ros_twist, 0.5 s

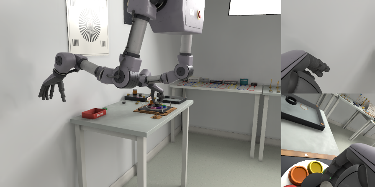R 313 -379 64, 1 0 -100, -54 -84 0, 21, tips 14 28 125, 22 63 125, 5 64 125, -12 43 56, -28 40 51. L 511 317 190, 0 0 -100, -100 0 0, 96, tips 15 12 123, 26 -105 124, 5 -106 125, -16 -106 122, -40 -102 103. Base. Camera -474 1054 434, 53 -83 -19, -84 -54 0

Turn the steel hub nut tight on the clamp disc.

right_twist: {linear: {x: 0.001, y: 0.002, z: 0.006}, angular: {x: 0.00, y: 0.00, z: 1.39}}
right_gripper: {position: 0.029}
right_thumb: {thumb_x: 0.000, thumb_y: -0.010, thumb_z: 0.001}
right_index: {index_x: 0.000, index_y: 0.009, index_z: 0.000}
right_middle: {middle_x: 0.000, middle_y: 0.009, middle_z: 0.000}
right_ring: {ring_x: 0.000, ring_y: 0.000, ring_z: 0.000}
right_little: {little_x: 0.000, little_y: 0.000, little_z: 0.000}
left_twist: {linear: {x: 0.000, y: 0.000, z: 0.000}, angular: {x: 0.00, y: 0.00, z: 0.00}}
left_gripper: {position: 0.096}
left_thumb: {thumb_x: 0.000, thumb_y: 0.000, thumb_z: 0.000}
left_index: {index_x: 0.000, index_y: 0.000, index_z: 0.000}
left_middle: {middle_x: 0.000, middle_y: 0.000, middle_z: 0.000}
left_ring: {ring_x: 0.000, ring_y: 0.000, ring_z: 0.000}
left_little: {little_x: 0.000, little_y: 0.000, little_z: 0.000}
cmd_vel: {linear: {x: 0.000, y: 0.000}, angular: {z: 0.000}}
